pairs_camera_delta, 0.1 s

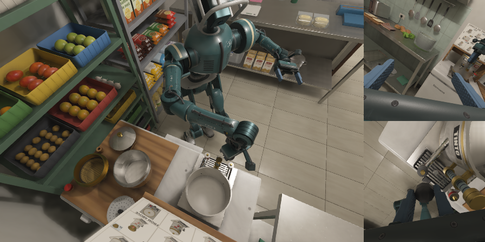R 204 144 675, 4 51 86, -88 42 -21, 34. L 586 -219 875, -3 88 -47, -98 -12 -16, 110. Base. Camera 863, -6 -53 -84

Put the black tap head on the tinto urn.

R: position x=+4 y=+12 z=-2 rotation rx=-0.4 ry=-0.4 rz=-0.8 grip=-13 | L: position x=+0 y=+0 z=+0 rotation rx=+0.0 ry=+0.0 rz=+0.0 | base forward=+0 left=+0 turn_left=+0.0
